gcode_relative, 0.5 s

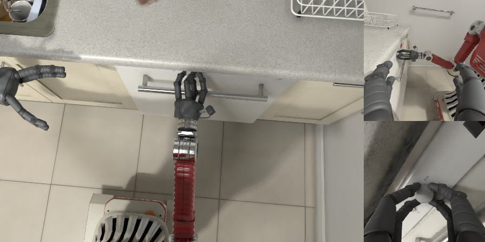R 681 -210 777, 100 0 0, 0 -62 -79, 13, tips 20 -14 146, 18 16 146, -18 15 146, -18 -15 146. L 527 143 937, -12 -96 -27, -99 11 6, 126, tips 18 74 147, 18 -74 147, -18 -74 147, -18 74 147. Camera 318 -213 1694, 23 2 -97, 9 -100 0

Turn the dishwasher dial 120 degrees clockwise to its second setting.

T1 G91 G1 X-8.6 Y-0.6 Z0.1 A0.0 B0.0 C0.0 S17.2
T1 M100 (thumb) 1.5 -16.1 6.3
T1 M100 (index) -1.0 23.0 10.2
T1 M100 (middle) -1.0 25.2 10.4
T1 M100 (ring) -1.0 -23.0 10.0
